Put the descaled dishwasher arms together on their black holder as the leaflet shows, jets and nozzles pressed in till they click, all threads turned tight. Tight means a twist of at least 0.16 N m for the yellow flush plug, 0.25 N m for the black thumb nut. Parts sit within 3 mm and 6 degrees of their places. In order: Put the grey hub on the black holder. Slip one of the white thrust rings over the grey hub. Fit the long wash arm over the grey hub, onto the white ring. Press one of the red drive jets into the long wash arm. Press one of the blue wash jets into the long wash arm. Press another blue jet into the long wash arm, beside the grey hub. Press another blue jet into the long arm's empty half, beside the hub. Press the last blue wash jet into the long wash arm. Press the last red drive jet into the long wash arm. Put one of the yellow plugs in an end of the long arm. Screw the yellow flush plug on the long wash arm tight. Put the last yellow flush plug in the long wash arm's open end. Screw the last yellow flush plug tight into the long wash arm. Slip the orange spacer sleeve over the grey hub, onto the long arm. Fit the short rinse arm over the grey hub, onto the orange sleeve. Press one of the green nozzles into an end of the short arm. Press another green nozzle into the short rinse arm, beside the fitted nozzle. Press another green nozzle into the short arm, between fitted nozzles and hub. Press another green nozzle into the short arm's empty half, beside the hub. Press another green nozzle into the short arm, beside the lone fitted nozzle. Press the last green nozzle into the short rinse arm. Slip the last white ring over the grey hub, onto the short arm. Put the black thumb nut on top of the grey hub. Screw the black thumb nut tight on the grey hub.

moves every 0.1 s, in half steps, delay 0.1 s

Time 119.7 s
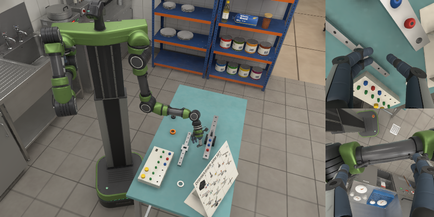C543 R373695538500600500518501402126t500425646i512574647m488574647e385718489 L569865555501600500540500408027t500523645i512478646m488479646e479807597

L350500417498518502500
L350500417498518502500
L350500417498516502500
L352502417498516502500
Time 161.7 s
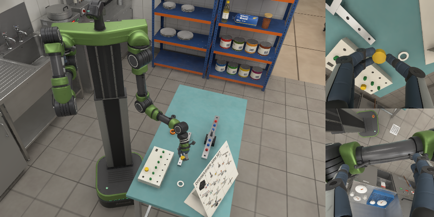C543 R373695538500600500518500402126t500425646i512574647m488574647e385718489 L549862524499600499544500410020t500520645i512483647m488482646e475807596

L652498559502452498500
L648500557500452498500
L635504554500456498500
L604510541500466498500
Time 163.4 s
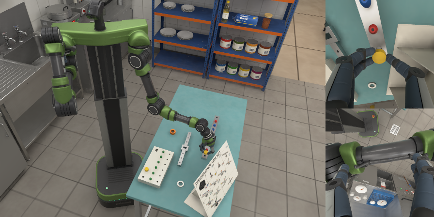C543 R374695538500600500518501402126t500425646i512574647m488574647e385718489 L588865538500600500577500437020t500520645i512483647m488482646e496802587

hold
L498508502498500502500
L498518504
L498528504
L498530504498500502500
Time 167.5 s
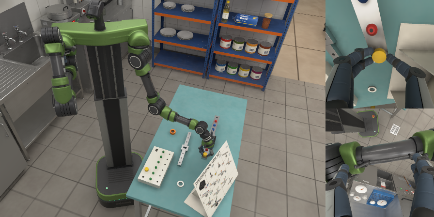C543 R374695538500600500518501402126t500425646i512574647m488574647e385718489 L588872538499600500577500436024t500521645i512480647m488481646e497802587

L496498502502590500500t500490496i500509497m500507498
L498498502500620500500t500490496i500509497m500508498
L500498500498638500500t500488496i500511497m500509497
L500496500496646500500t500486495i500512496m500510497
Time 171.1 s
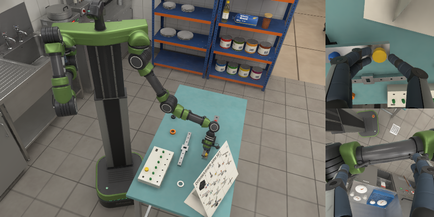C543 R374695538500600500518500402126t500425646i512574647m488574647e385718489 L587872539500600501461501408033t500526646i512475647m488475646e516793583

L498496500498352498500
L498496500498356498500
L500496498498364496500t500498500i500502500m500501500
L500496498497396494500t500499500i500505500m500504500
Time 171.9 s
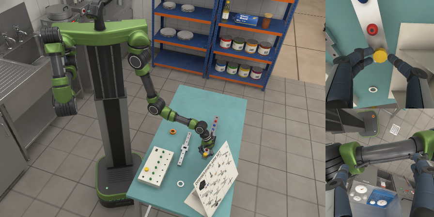C543 R374695538500600500518501402126t500425646i512574647m488574647e385718489 L587871538500600500577500436028t500525646i512480647m488479646e497802587

L496500502502564500500t500495500i500501500m500502500
L496498502500602500500t500493498i500506499m500506499
L498498500500626500500t500486494i500514495m500512496
L500496500498640500500t500479490i500520492m500518493
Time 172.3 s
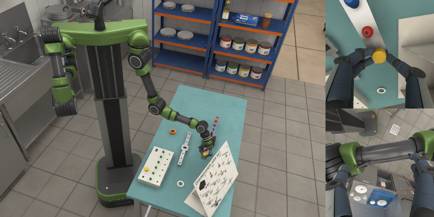C543 R374695538500600500518500402126t500425646i512574647m488574647e385718489 L587872539500600501558501419022t500521645i512481647m488481646e499802587

L500498500498648500500t500482492i500516493m500515494
L500496500496650502500t500482493i500517494
L498496500496652502500m500515495
L498496500498652502500
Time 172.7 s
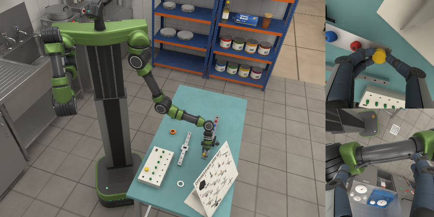C543 R374695538500600500518500402126t500425646i512574647m488574647e385718489 L587872538501600502484502401019t500519644i512483646m488483645e510796585

L496496502498652502500
L494494503498634504500t500488496i500510497m500509497
L494492503500590504500t500498499i500502499m500501499
Lt500501500i500499500m500499500
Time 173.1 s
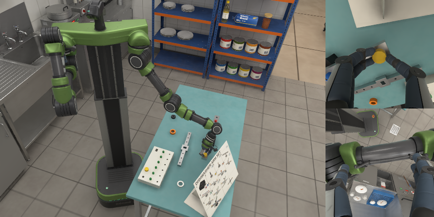C543 R374695538500600500518500402126t500425646i512574647m488574647e385718489 L587872538502600500417501444020t500520644i512483646m488483646e526785578

Lt500502500i500498500m500498500
L496496502500488502500t500503500i500497500m500497500
L496498500500442500500m500497500
L498498502500398500500
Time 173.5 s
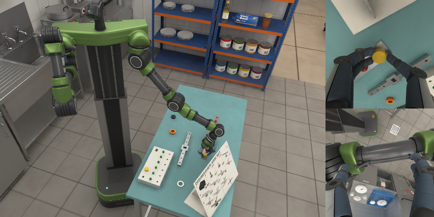C543 R374695538500600500518500402126t500425646i512574647m488574647e385718489 L587872538500600500408500461025t500522644i512480646m488480646e529782576

L496498502500368500500i500497500m500497500
L496496502498356500500t500501500i500497500
L496496500498352500500t500502501i500497500m500497501
L496496500498350498500
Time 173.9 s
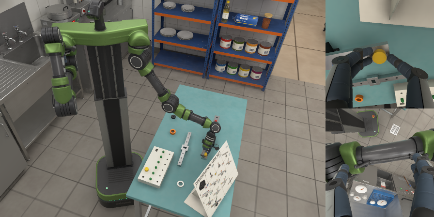C543 R374695538500600500518501402126t500425646i512574647m488574647e385718489 L587872538500600501448501415030t500524644i512477646m488477646e518791582

L496496500498350498500
L498496500498352498500i500499500
L498496500498358496500
L500496498498372496500t500496500i500504500m500504500
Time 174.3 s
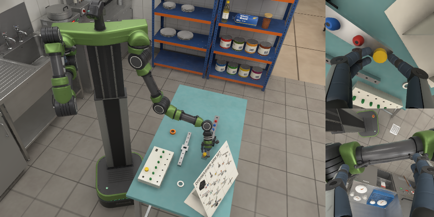C543 R374695538500600500518501402126t500425646i512574647m488574647e385718489 L587872539498600501527502404034t500526645i512475646m488475647e504800586

L500496498497408494500t500495500m500505500
L500496498500448496500t500495500i500505500m500505500
L500498500t500499500i500500501m500501500
Lt500493498i500505499m500506499
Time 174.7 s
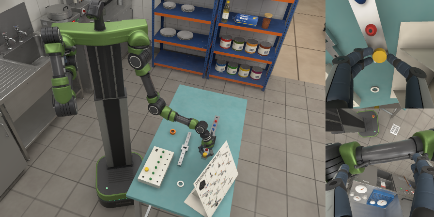C543 R374695538500600500518501402126t500425646i512574647m488574647e385718489 L587871538499600500575500434026t500522645i512479646m488479647e497802587

Lt500485494i500512496m500512496
Lt500478490i500518493m500517493
Lt500482492i500515494m500515494
Lt500483493i500514495m500513495
Lt500484494
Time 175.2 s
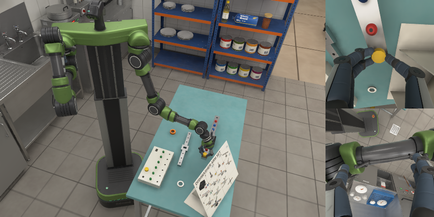C543 R374695538500600500518501402126t500425646i512574647m488574647e385718489 L587872538500600501577501437020t500518644i512481646m488482646e497802587

Li500515495
hold
L500498504
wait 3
L498498502500538500500
L496498502500576500500
L496498502500612500500i500514496
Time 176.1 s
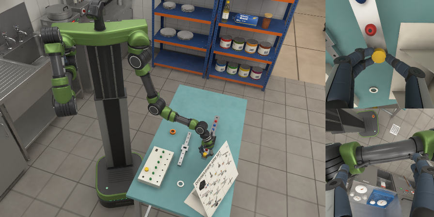C543 R374695538500600501518501402126t500425646i512574647m488574647e385718489 L587872538499600501572501430020t500519644i512481646m488482646e497802587

L498498502498634500500
L500498502496644500500
L502496502496650500500
L500496502496652500500t500485494i500513495m500512496
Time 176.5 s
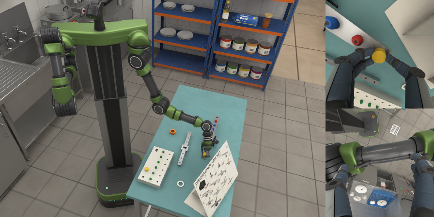C543 R373695538500600500518500402126t500425646i512574647m488574647e385718489 L587872538500600502509502400020t500519644i512481646m488483646e505799586

L500496502496652500500i500512496m500511497
L498496502498652502500t500485495
L496496502498652502500t500486495i500511496m500510497
L494494503498622504500t500493498i500505498m500505498
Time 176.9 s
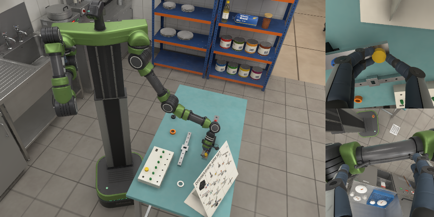C543 R374695538500600500518500402126t500425646i512574647m488574647e385718489 L588872538502600501432502426020t500519644i512481646m488483646e520790581

L492494503498576504500t500500499i500499500m500500499
Lt500502500i500499500m500498500
Lt500503500i500498500m500498500
L496496500502476500500t500503500i500497500m500497500
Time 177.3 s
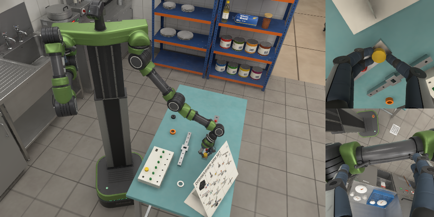C543 R374695538500600500518501402126t500425646i512574647m488574647e385718489 L587872539500600500408500461024t500521644i512479646m488481646e529782576

L496498500502428500500t500503500i500497500m500497500
L498498500500386500500t500501500
L498498502498364500500t500501500m500497500
L496496502498354500500t500501501i500499500
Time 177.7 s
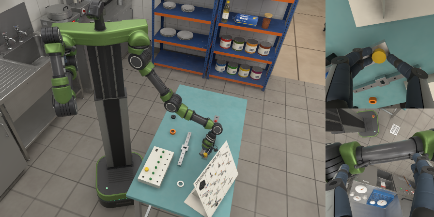C543 R374695538500600500518501402126t500425646i512574647m488574647e385718489 L588872538501600501429501429030t500524644i512476647m488478646e525786579

L496496502498352500500t500502501i500499500m500498500
L496496500498350498500
L498496500498350498500
L498496500498354496500t500501500m500499500
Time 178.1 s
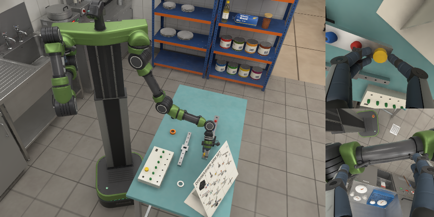C543 R374695538500600500518500402126t500425646i512574647m488574647e385718489 L587872539499600502503502400033t500525645i512475647m488476646e510797585

L500496500498362496500
L500496498498382496500t500495500i500505500m500504500
L500496498498420496500t500495500
Lt500495500i500505500
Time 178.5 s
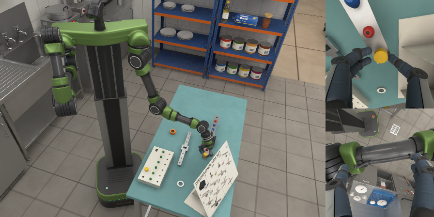C543 R374695538500600501518501402126t500425646i512574647m488574647e385718489 L587872539498600501569501428030t500524646i512477647m488477646e499801587

Lt500502500i500503500m500504500
L498498502500510498500t500495498i500504499m500503499
L498498502500548498500t500487496i500509497m500508498
L498498502500586500500
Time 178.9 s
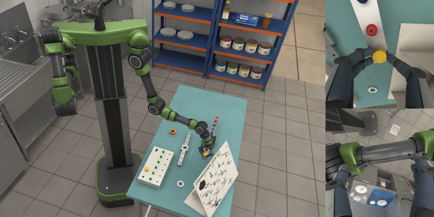C543 R374695538500600500518500402126t500425646i512574647m488574647e385718489 L587872538500600500575500434023t500521645i512481646m488481646e497802587

L498498500500616500500t500488496i500510497m500508498
L498498500500636500500t500487495i500511496m500510497
L498498500498646500500i500512496
L500496502496650500500t500485494i500514495m500512496
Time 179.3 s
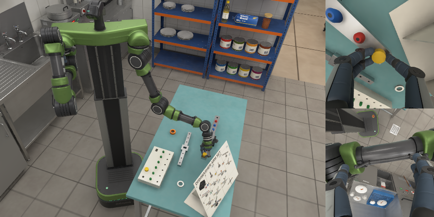C543 R373695538500600500518501402126t500425646i512574647m488574647e385718489 L587872538500600502523502403020t500519645i512481646m488481646e503800586

L500496502496652500500t500484494m500513496
L500496502496652502500i500514495
L498496502498652502500m500512496
L496494502498646502500t500487496i500510497m500509497
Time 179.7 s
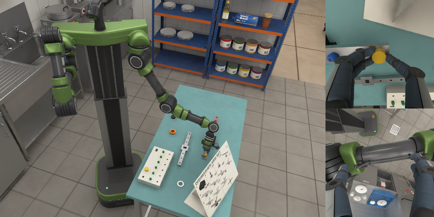C543 R374695538500600500518500402126t500425646i512574647m488574647e385718489 L587872538501600501444501417020t500519645i512482646m488482646e517792582

L494494503500610504500t500495499i500504499m500503499
Lt500501500i500499500m500499500
Lt500502500i500498500m500498500
Lt500503500i500497500m500497500
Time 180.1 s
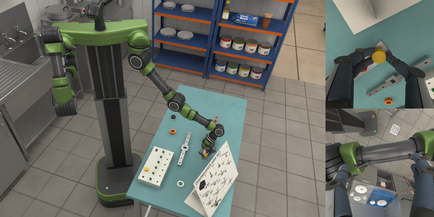C543 R374695538500600500518500402126t500425646i512574647m488574647e385718489 L588872538500600500408500460023t500521645i512480647m488481646e530781576

L494496503500502500500t500503500i500497500m500497500
Lm500497500
L496496502i500498500
Lt500502500i500498500m500498500
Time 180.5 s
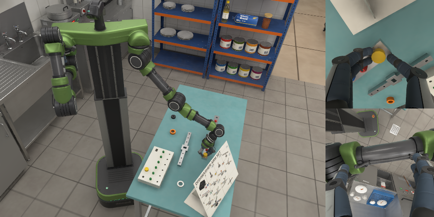C543 R374695538500600500518500402126t500425646i512574647m488574647e385718489 L587872538500600500407500462030t500524645i512477647m488477646e530780575

Li500498500
L498498502500478500500m500498500
L498498502500436500500t500501500
L498498502500394500500
L496496502498368498500
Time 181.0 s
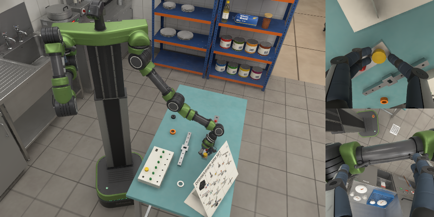C543 R374695538500600501518501402126t500425646i512574647m488574647e385718489 L588872538500600501416501446033t500526645i512475647m488475646e529782576

L496496500498356498500
L496496500498352498500
L496496500498350500500
L496496500498350498500
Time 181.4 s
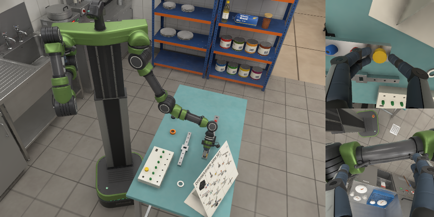C543 R374695538500600500518500402126t500425646i512574647m488574647e385718489 L587872539500600502478502402034t500526645i512475647m488475646e514794584

L498496500498354498500
L500496500498360496500
L500496498498374496500t500496500i500505500m500504500
L500496498497412494500
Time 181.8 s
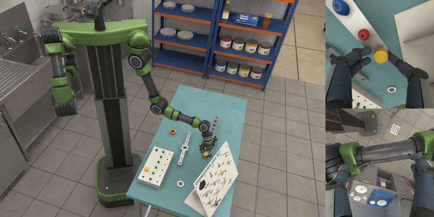C543 R374695538500600500518501402126t500425646i512574647m488574647e385718489 L587872539498600501555502417034t500526645i512475647m488475646e501801587

L500496498500450496500t500499500i500505500
Lt500502500i500503500m500504500
L498498502500502498500t500499500i500501500m500500501
L498498502500542498500t500491498i500506498m500504499
